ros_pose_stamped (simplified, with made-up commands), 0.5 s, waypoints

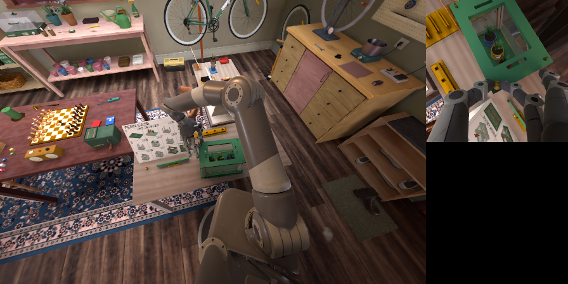R 419 379 204, -5 -47 -88, -99 11 0, 10, tips 0 -18 175, 30 95 176, 0 15 177, -30 95 176. Base. Head 16 58. Camera 4 175 946, 50 15 -85, 28 -96 0
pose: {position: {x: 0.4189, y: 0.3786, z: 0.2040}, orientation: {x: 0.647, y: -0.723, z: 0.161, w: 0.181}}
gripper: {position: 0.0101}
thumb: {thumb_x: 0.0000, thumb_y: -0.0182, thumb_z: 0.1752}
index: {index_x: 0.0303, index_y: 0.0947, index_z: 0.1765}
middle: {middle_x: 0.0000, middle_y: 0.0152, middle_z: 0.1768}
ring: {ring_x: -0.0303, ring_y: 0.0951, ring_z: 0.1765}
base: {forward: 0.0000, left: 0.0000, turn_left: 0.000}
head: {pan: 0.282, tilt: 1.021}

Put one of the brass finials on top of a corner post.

pose: {position: {x: 0.4197, y: 0.3781, z: 0.2053}, orientation: {x: 0.647, y: -0.723, z: 0.161, w: 0.181}}
gripper: {position: 0.0200}
thumb: {thumb_x: 0.0000, thumb_y: -0.0238, thumb_z: 0.1754}
index: {index_x: 0.0303, index_y: 0.0946, index_z: 0.1766}
middle: {middle_x: 0.0000, middle_y: 0.0196, middle_z: 0.1773}
ring: {ring_x: -0.0303, ring_y: 0.0947, ring_z: 0.1766}
head: {pan: 0.280, tilt: 1.021}
